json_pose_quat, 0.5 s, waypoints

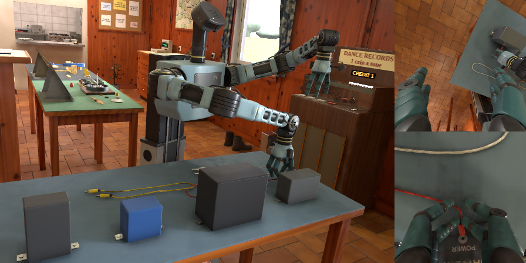R 475 43 44, 3 -2 -100, 51 86 0, 18, tips 19 -18 131, 19 17 131, -19 9 129, -19 -8 128. L 487 279 359, 0 0 -100, 0 -100 0, 112, tips 19 66 131, 19 -66 131, -19 -66 131, -19 66 131. Base. Camera 926 -1155 571, -56 77 -29, 79 61 9
{"right": {"position": [0.475, 0.043, 0.044], "rotation": [0.017, 0.262, 0.965, -0.003], "gripper": 0.018, "thumb": [0.019, -0.018, 0.131], "index": [0.019, 0.017, 0.131], "middle": [-0.019, 0.009, 0.129], "ring": [-0.019, -0.008, 0.128]}, "left": {"position": [0.487, 0.279, 0.359], "rotation": [0.001, 1.000, 0.000, -0.001], "gripper": 0.112, "thumb": [0.019, 0.066, 0.131], "index": [0.019, -0.066, 0.131], "middle": [-0.019, -0.066, 0.131], "ring": [-0.019, 0.066, 0.131]}, "base": [0.000, 0.000, 0.000]}

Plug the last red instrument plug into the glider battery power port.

{"right": {"position": [0.483, 0.039, 0.045], "rotation": [0.023, 0.262, 0.965, -0.005], "middle": [-0.019, -0.005, 0.122], "ring": [-0.019, 0.005, 0.122]}, "left": {"position": [0.487, 0.279, 0.358], "rotation": [0.000, 1.000, 0.000, -0.001]}}
